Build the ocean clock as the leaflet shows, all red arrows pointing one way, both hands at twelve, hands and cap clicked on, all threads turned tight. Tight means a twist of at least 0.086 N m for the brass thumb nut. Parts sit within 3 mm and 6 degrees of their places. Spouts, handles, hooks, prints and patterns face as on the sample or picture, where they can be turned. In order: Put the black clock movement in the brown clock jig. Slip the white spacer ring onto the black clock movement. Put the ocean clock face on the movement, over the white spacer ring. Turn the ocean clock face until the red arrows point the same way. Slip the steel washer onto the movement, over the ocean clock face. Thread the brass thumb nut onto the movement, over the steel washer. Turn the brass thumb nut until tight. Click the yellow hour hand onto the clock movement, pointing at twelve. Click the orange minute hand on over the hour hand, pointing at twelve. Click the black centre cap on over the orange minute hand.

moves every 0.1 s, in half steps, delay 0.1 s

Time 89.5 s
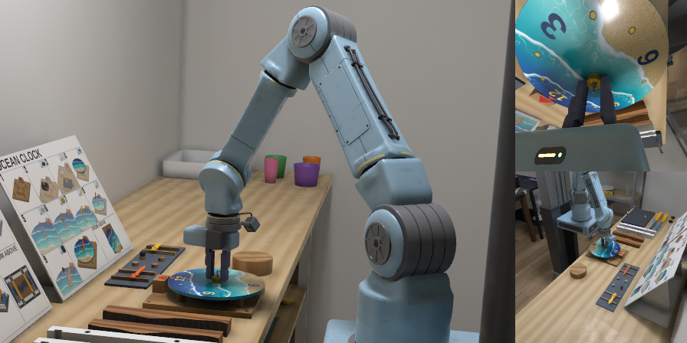C510 R490620650500600500591500459019e531501629

R496500495500560500500
R495502494500586500500
R493502495500606500500
R492502496502616499500
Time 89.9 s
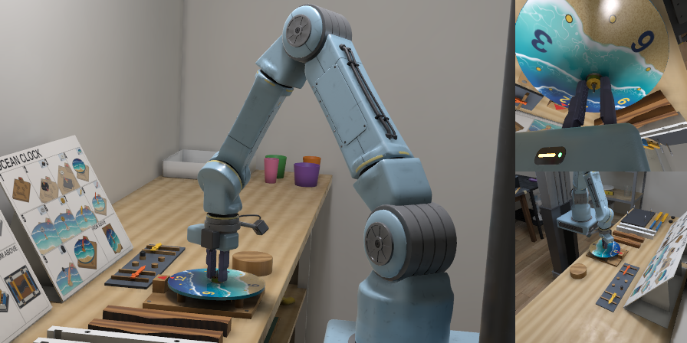C510 R489620649500600500569500427019e528501626

R492502496500618497500
R492502499500618497500
R493502501500612497500
R494502502500584500500
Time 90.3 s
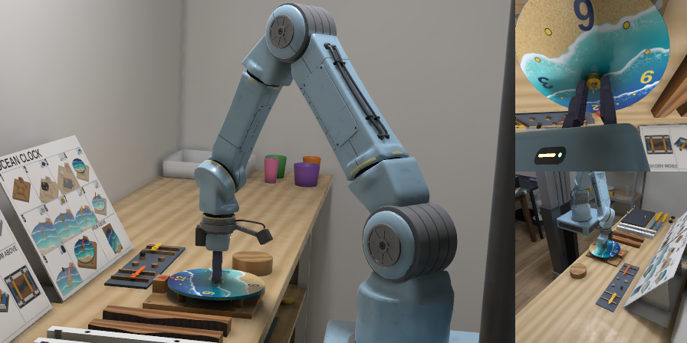C510 R487620648500600500488500401019e520500619

R496502501500554500500
R498502501499540498500
R498502501499538498500
R498502501502540499500
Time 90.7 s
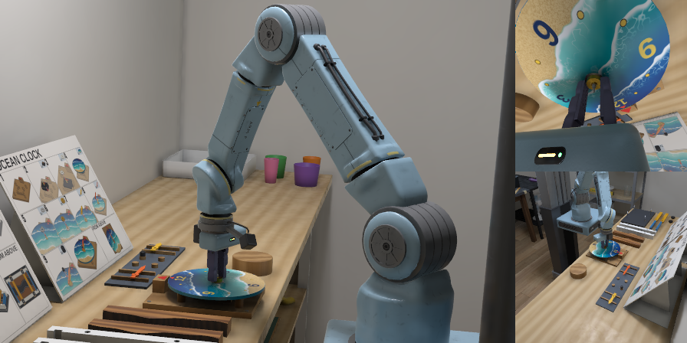C510 R486620649500600500442500418019e516500615

R498502501502538499500
R498502501499538498500
R500502503499538498500
R500502503500538500500
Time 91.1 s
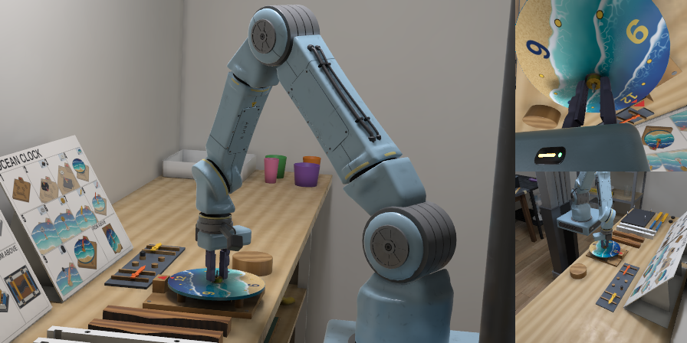C510 R485620649500600500421500439019e513501613

R500502503500538500500
R500502503500538497500
R500502503500544497500
R501502504502570499500
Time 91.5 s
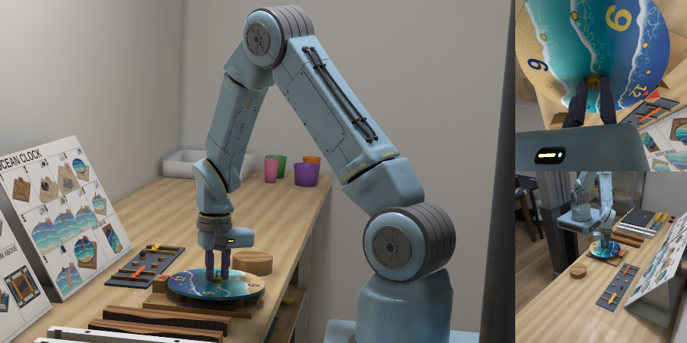C510 R485620650500600500407500464019e511501611

R501502507502594499500
R501502507499582498500
R501502504499554498500
R501502502500540500500
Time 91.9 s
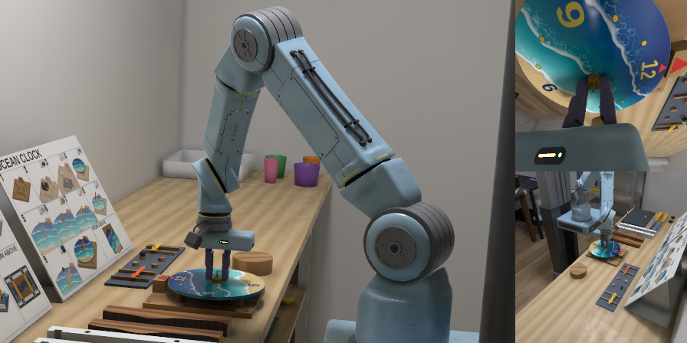C510 R485620651500600500402500521019e506503607

R501502502500538500500
R501502502500538497500
R503502503500544497500
R504502505499572498500
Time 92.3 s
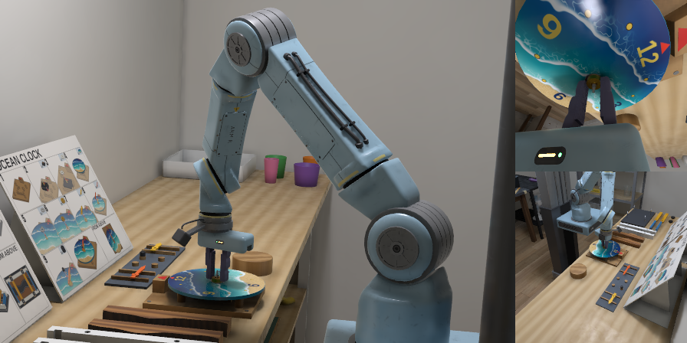C510 R485620652500600500413500549019e503504605

R507502505500596500500
R505502503502586499500
R504502502499566498500
R504502502499556498500
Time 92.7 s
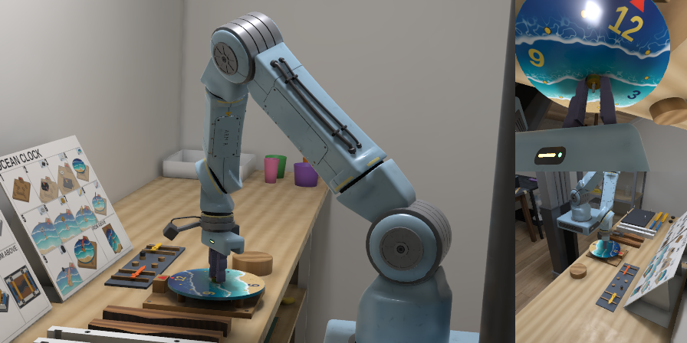C510 R486620653500600500455500589019e498507601

R504502502502552499500
R506502501502552499500
R506502501500552500500
R504502499500552500500
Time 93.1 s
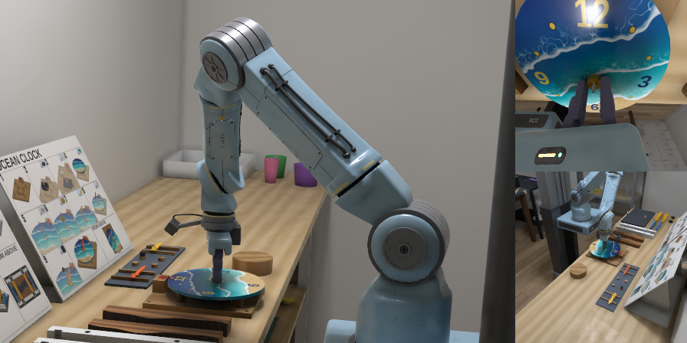C510 R487620653500600500495500600019e494510597

R504504499499552498500
R506502498499554498500
R506502498500552497500
R500500500500500500500
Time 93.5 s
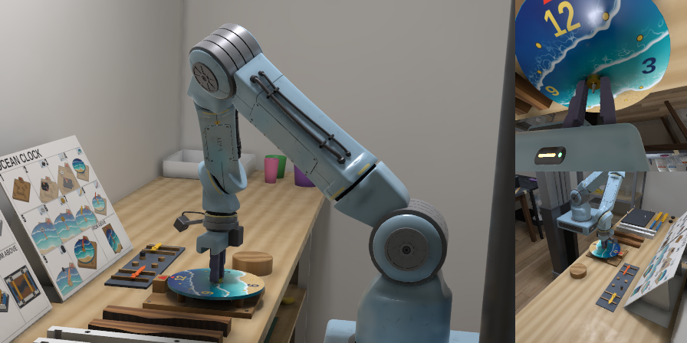C510 R488620653500600500533500594019e490512594

hold
hold
hold
hold
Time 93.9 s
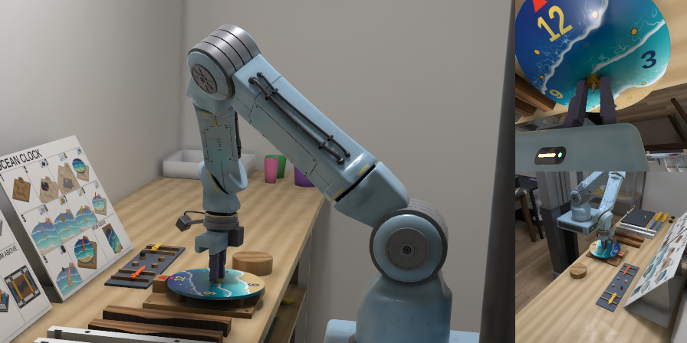C510 R488620653500600500534500594019e490513594

hold
R502502499500506500500
R502502499500512500500
R502502499500510500500
hold
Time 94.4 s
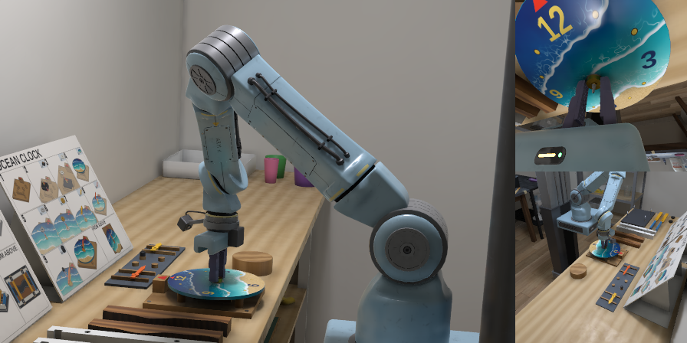C510 R488620653500600500539500592019e489513594

hold
R502502499500508500500
R502502499500516500500
R502502499
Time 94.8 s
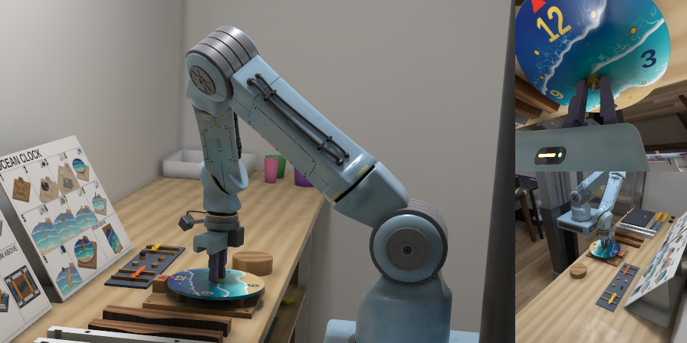C510 R488620653499600500542501591019e489513593

hold
hold
R502502499502500499500
R502502499502498499511
R500502500499498498500
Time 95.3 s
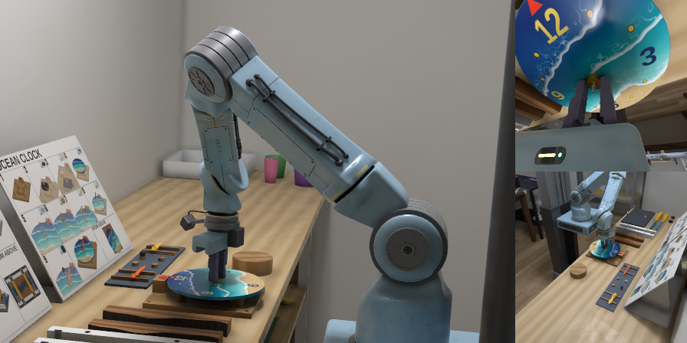C510 R488620653499600500545500590019e489513593

R501502502
R500502500500500500500
R500500500
hold
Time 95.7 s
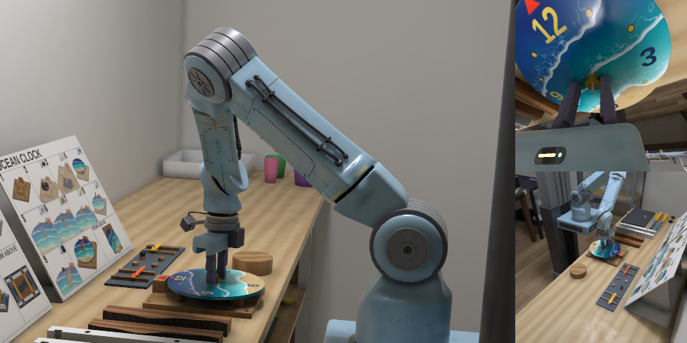C510 R489620653500600500544500590030e489514593

hold
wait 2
R501484502
R499470508503502503495
R488462530513510513500
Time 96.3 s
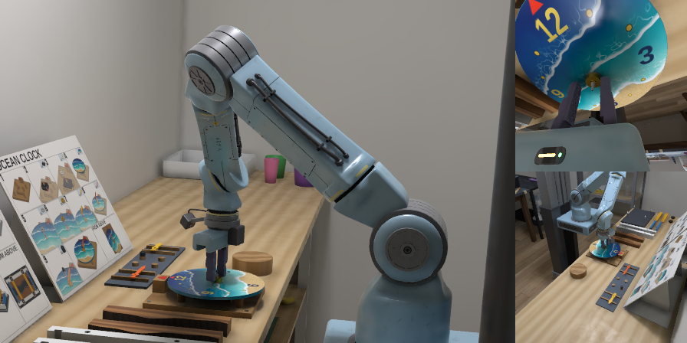C510 R489618653500600500544500590030e489513593

R474466554523518525500
R469482561528520529500e528478522
R469498558527520527500e523488528
R471504557527520524500e515496529
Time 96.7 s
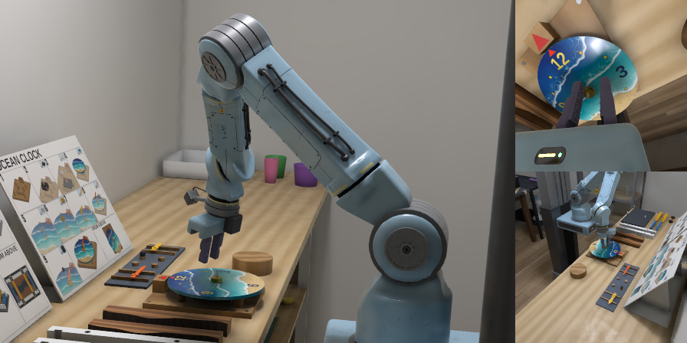C510 R483612664483597517555495583025e494508594

R472504558526518523500e508504527
R472504558526520523500e491518518
R472506561526522520500e463540502
R470508562528522519500e439562485
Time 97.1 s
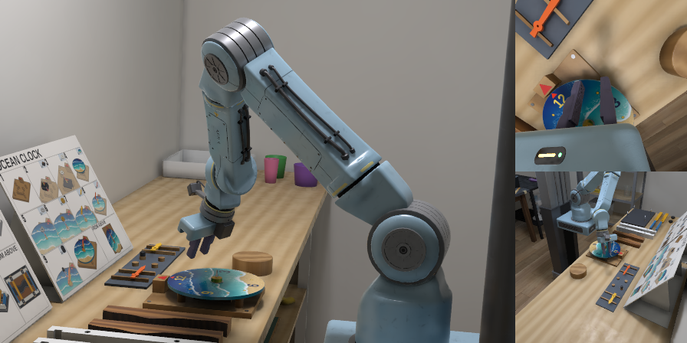C510 R477613676472588538569491572025e495509599

R462508577530526522500e428586484
R455508595532532521500e428600491
R451508606529536517500e443598505
R450508604524538517500e463584524
